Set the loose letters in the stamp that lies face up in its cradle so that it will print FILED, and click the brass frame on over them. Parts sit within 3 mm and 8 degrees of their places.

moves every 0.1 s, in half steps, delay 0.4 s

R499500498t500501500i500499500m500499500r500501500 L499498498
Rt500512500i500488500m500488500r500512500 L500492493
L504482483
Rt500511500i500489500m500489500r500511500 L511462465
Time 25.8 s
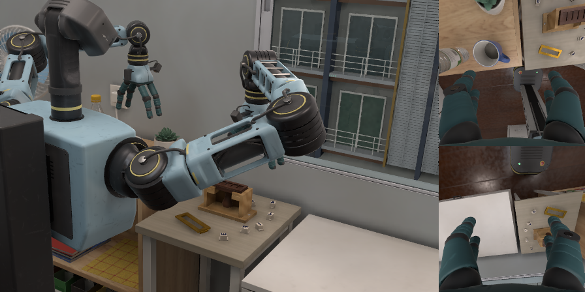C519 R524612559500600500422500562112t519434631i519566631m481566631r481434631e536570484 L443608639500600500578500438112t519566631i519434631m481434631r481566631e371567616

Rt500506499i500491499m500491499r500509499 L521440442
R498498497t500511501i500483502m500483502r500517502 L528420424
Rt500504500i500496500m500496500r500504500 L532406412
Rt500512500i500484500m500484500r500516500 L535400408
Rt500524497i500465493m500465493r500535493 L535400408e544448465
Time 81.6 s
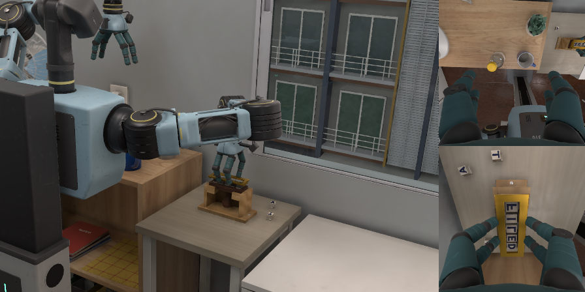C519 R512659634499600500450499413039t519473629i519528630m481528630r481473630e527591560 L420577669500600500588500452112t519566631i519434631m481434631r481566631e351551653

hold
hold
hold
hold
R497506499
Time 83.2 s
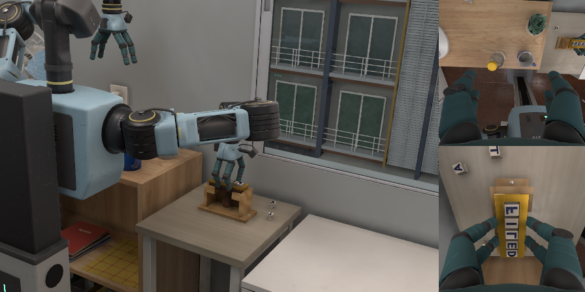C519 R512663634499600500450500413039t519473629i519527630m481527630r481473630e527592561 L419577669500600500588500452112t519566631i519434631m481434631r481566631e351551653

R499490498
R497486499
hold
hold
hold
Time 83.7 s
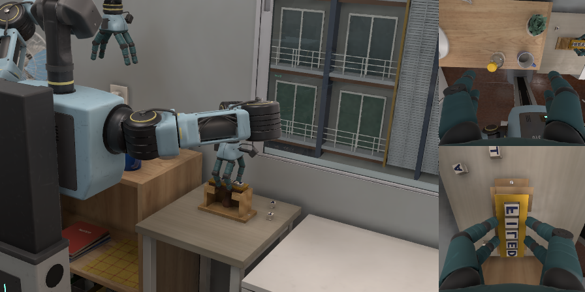C519 R512662634499600500450499413039t519473629i519528630m481527630r481473630e527592561 L420577669500600500588500452112t519566631i519434631m481434631r481566631e351551653

hold
R499498498
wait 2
R499502498
R499506498
R499508498
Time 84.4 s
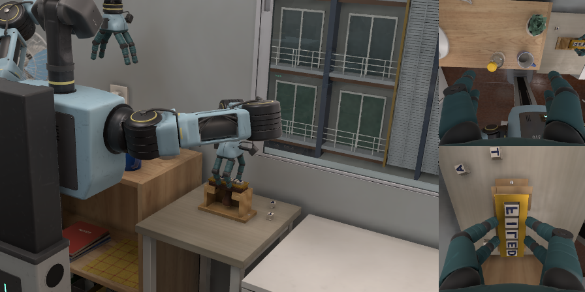C519 R512661634499600500450499413039t519473629i519527630m481527630r481473630e527591560 L420577669500600500588500452112t519566631i519434631m481434631r481566631e351551653

R499508498
hold
hold
hold
R497502499
hold
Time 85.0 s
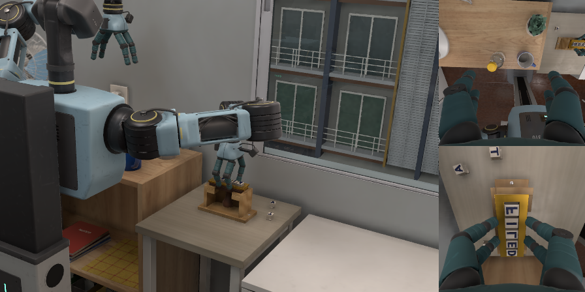C519 R512662634499600500450499413039t519473629i519527630m481527630r481473630e527591560 L420577669500600500588500452112t519566631i519434631m481434631r481566631e351551653

hold
Rt500518495i500472490m500472490r500528490
R497504499t500501500i500501500m500501500r500501500
R497502499502500499500t500498500i500502500m500502500r500498500
Rt500496500i500504500m500504500r500496500
R498500496t500489500i500510500m500510500r500489500
R498496496t500482501i500518500m500518500r500482500
R496484495t500486501i500514500m500514500r500486500
R491468495t499493501i500508501m500508501
R482438488i500502500r500498500
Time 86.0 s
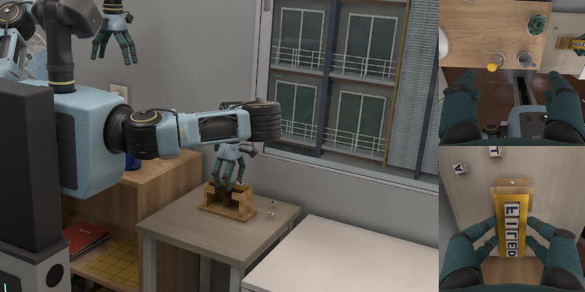C519 R512663634499600501450500413046t519469630i519531630m481531630r481469630e527592560 L420577669500600500588500452112t519566631i519434631m481434631r481566631e351551653

R471408482
R459388474
R453380470e496458480
R455394469
R461416473
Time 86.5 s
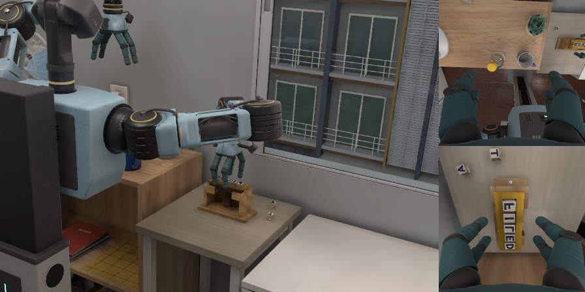C519 R511657633499600501450500413076t518454631i519546631m481546631r481454631e527591559 L420577669500600500588500452112t519566631i519434631m481434631r481566631e351551653

R473448481
hold
hold
R497498497
hold
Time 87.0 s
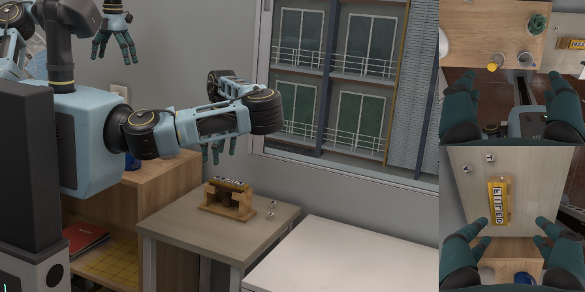C519 R503637628500600501450501413075t518454631i519546631m481546631r481455631e527584554 L420577669500600500588500452112t519566631i519434631m481434631r481566631e351551653

hold
hold
hold
hold
hold
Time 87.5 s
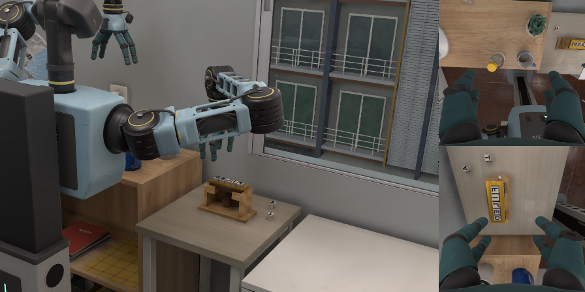C519 R502635627499600501450500413075t518454631i519546631m481546631r481455631e527583554 L420577669500600500588500452112t519566631i519434631m481434631r481566631e351551653

hold
hold
hold
hold
hold
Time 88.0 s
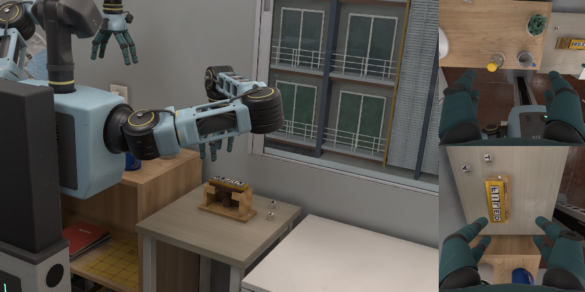C519 R502635627499600501450500413075t518454631i519546631m481546631r481455631e527583554 L420577669500600500588500452112t519566631i519434631m481434631r481566631e351551653

done
